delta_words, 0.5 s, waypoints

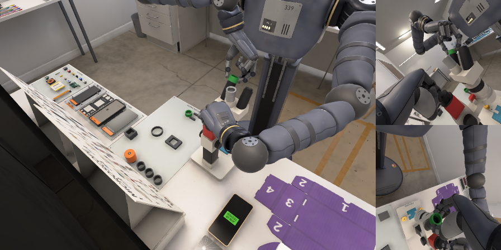R 124 435 573, -32 92 -23, 93 26 -26, 23, tips 15 27 124, 25 65 125, 6 65 125, -10 42 56, -22 42 51. L 47 492 444, -26 81 52, 22 58 -79, 0, tips 21 -44 80, 17 -46 124, 6 -44 74, -10 -40 66, -22 -39 60. Base. Camera 754, -4 75 66, 100 5 0

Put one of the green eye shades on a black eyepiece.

R left 2 down 3 near 1 open 4t500497500i500503500m499502500r500500500l500500500 L down 5 near 2 tipaway 0t501499501i500507497m500500500r500500500l500500501 B500500500
